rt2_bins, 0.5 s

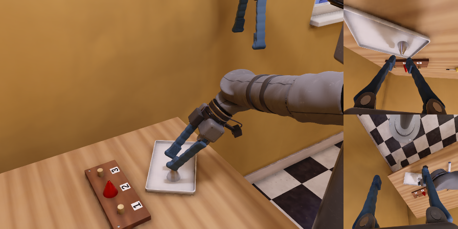R 400 -115 333, 0 0 -100, -5 100 0, 124. L 629 42 69, 63 -3 -78, 5 100 0, 32. Camera 729 669 612, -13 -83 -54, -99 16 0

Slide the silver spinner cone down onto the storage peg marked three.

0 128 128 128 128 128 128 0 129 128 111 128 130 128 165
